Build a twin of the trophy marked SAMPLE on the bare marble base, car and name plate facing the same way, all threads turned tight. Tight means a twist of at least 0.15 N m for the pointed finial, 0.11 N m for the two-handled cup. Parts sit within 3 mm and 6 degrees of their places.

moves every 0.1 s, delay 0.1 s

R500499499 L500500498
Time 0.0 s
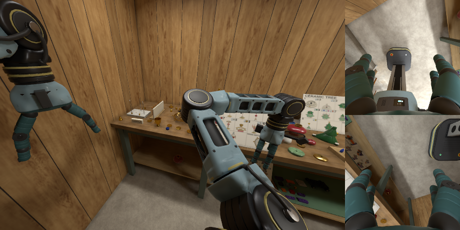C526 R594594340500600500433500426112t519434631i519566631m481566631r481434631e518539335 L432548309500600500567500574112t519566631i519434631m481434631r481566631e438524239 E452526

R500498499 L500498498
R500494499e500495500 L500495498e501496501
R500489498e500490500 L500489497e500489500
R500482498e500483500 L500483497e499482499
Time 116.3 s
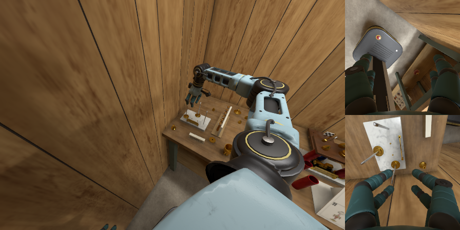C545 R532623398490599508436500423035t518474631i519526631m481526631r481474631e578561329 L436670235521592533504466594112t519566631i519434631m481434631r481566631e468612154 E458545

hold
B501495493
B502486481
B504475465
B505464452
B506455440
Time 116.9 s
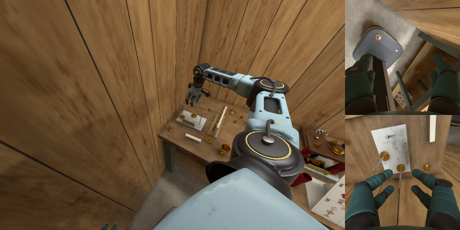C545 R533622398491599509436501423035t518474631i519526631m481526631r481474631e579561330 L437671236521592533504465594112t519566631i519434631m481434631r481566631e470612156 E458545

B507449432
B507446426
B506444424
B506445425
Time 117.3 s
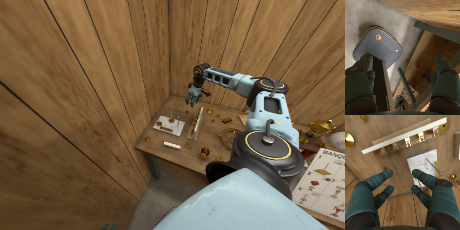C545 R532623398490599508436500423035t518474631i519526631m481526631r481474631e578561328 L436670235521592533504466594112t519566631i519434631m481434631r481566631e469612154 E458545

B506449430
B506455439
R498498497 B505463450
B504473463
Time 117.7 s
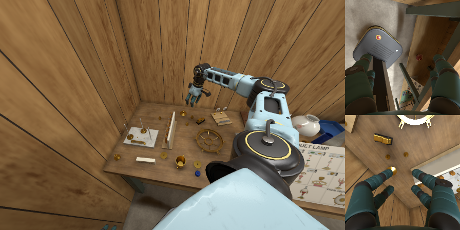C545 R532623397490599508436500423035t518474631i519526631m481526631r481474631e577560328 L436670234520592533504466594112t519566631i519434631m481434631r481566631e467612153 E458545

B503484478
hold
hold
hold
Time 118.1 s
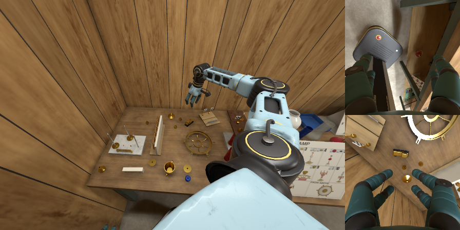C545 R531623397490599508436500423035t518474631i519526631m481526631r481474631e577560328 L435670234520592533504466594112t519566631i519434631m481434631r481566631e467612153 E458545

hold
hold
hold
hold
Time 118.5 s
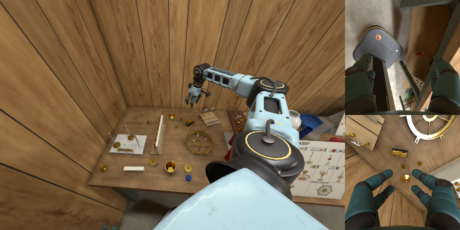C545 R532623398490599508436500423035t518474631i519526631m481526631r481474631e578561329 L436670235521592533504466594112t519566631i519434631m481434631r481566631e468612154 E458545

hold
R498504498501501501500
R497513499502502502500
R495527501503505503500
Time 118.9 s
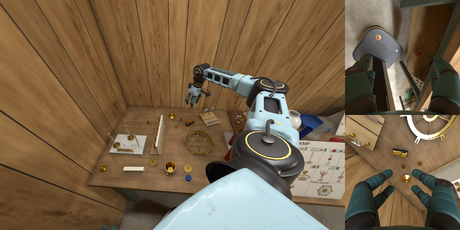C545 R532623398490599508436500423035t518474631i519526631m481526631r481474631e578561329 L436670235521592533504466594112t519566631i519434631m481434631r481566631e468612154 E458545

R493540502505507505500
R491552502506508506500
R491559501506508506500
R494559500
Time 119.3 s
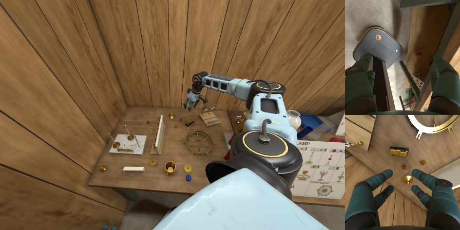C545 R530635399486598513431500427035t518474631i519526631m481526631r481474631e577563329 L436670235520592533504466594112t519566631i519434631m481434631r481566631e468612154 E458545

R497555499
R500543499502501501500
R500530498
R500515498
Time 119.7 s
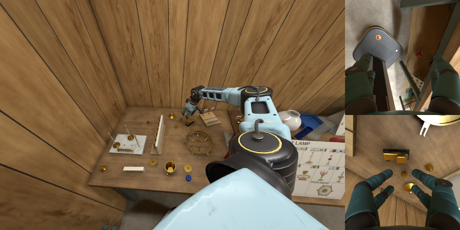C545 R528654399484597517428500431035t518474631i519526631m481526631r481474631e573569330 L436670235520592533504466594112t519566631i519434631m481434631r481566631e468612154 E458545

R500506498
hold
hold
hold
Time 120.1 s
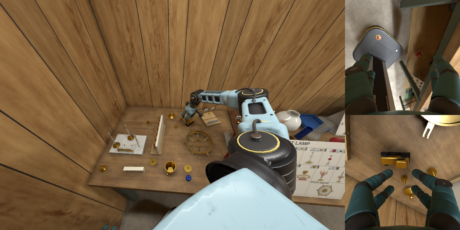C545 R528658399483597518428500431035t518474631i519526631m481526631r481474631e572570331 L436670235521592533504466594112t519566631i519434631m481434631r481566631e468612154 E458545

R500502500500501500500
R500507501500502500500
R501515502500503500500
R501520502
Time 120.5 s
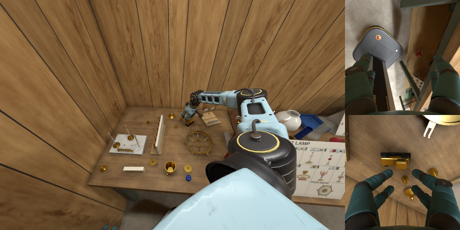C545 R528660400484597518427500432035t518474631i519526631m481526631r481474631e572571331 L436670235521592533504466594112t519566631i519434631m481434631r481566631e468612154 E458545

R501520501500502500500
R500516500
R500509499
hold
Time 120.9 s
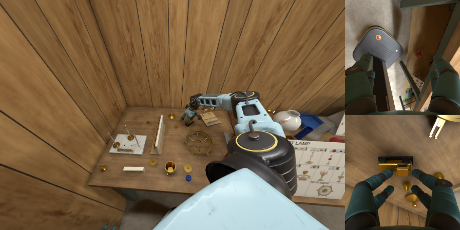C545 R528666400484597518426500433035t518474631i519526631m481526631r481474631e568574332 L436670235521592533504466594112t519566631i519434631m481434631r481566631e468612154 E458545

hold
hold
Rt500506500i500494500m500494500r500505500
Rt500513500i500488500m500488500r500511500
Rt500511500m500488500r500511500
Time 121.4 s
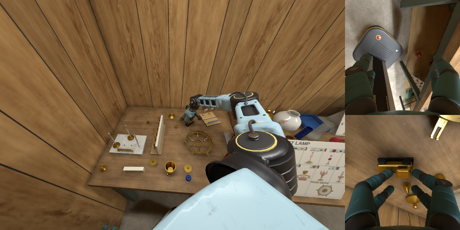C545 R529667400484597518425500433033t518476631i519525631m481525631r481475631e568575332 L436670235521592533504466594112t519566631i519434631m481434631r481566631e468612154 E458545

Rt500503500i500498500m500494500r500504500
Rt500499499i500500499m500496500r500504500
Rt500508497i500490496m500494497r500505498
Rt500513495i500482494m500487494r500513495
Rt500517494i500477491m500482491r500517492
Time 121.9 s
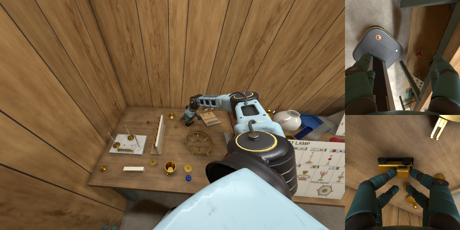C545 R529667400484597518426500433022t518482631i519520631m481513631r481486631e568575332 L436670235521592533504466594112t519566631i519434631m481434631r481566631e468612154 E458545

Ri500477491m500487494r500513494
Ri500477491
Rt500514495
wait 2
R499493498
R499485497500498500500
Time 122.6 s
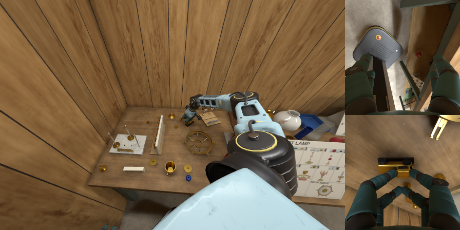C545 R529667400484597518425500433020t518484631i519520631m481505627r481493627e568575332 L436670235521592533504466594112t519566631i519434631m481434631r481566631e468612154 E458545

R498473492500490500500
R497463486500479500500
R494458479500468500500
R492457473500460500500
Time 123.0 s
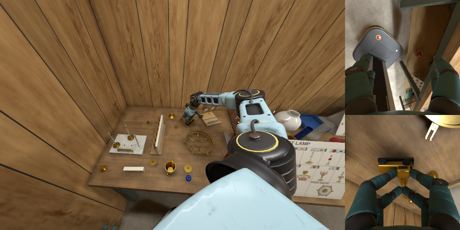C545 R528660398482597517432500427020t518484631i519520631m481505627r481493627e572571331 L436670235521592533504466594112t519566631i519434631m481434631r481566631e468612154 E458545

R491458470499455500500
R491458469499453500500
R491459469499453500500
R490459469499453500500
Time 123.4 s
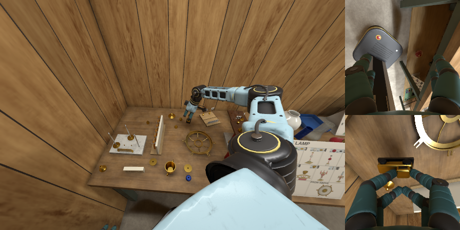C545 R525646390477597507473501404020t518484631i519520631m481505627r481493627e579565328 L436670235521592533504466594112t519566631i519434631m481434631r481566631e468612154 E458545

R490459469499453500500
R490459469499453500500
R490458469499452500500
R490459469499453500500
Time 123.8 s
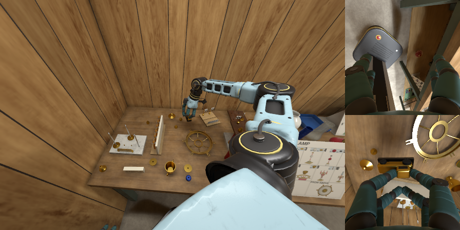C545 R522633379477597494526500404020t518484631i519520631m481505627r481493627e582561326 L436670235521592533504466594112t519566631i519434631m481434631r481566631e468612154 E458545

R490461470499455500500
R491464473499459500500
R493471478499468500500
R495480484499477500500
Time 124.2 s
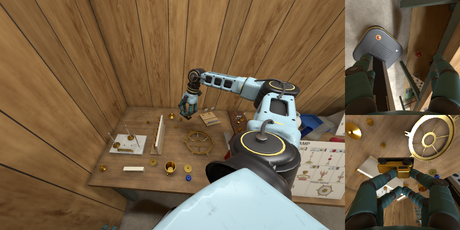C545 R519620370483597484571500429020t518484631i519520631m481505627r481493627e583560325 L436670235521592533504466594112t519566631i519434631m481434631r481566631e468612154 E458545

R497488491499487500500
hold
hold
hold
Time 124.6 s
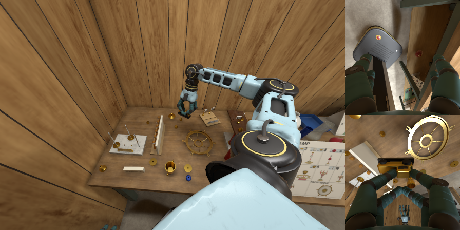C545 R518615366487597480584500445020t518484631i519520631m481505627r481493627e582560326 L436670235521592533504466594112t519566631i519434631m481434631r481566631e468612154 E458545

B500500501
B501502508
B502505521
L499500499 B503508536
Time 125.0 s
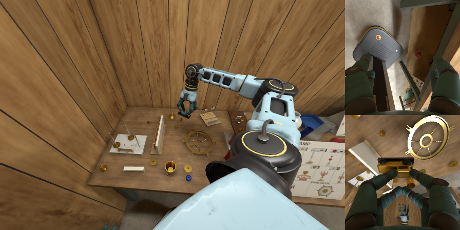C545 R518615366487597479584500445020t518484631i519520631m481505627r481493627e581560326 L436670235520592533504466594112t519566631i519434631m481434631r481566631e468612154 E458545

B504511549
R498499498 B505513561
B505515569
B505516574
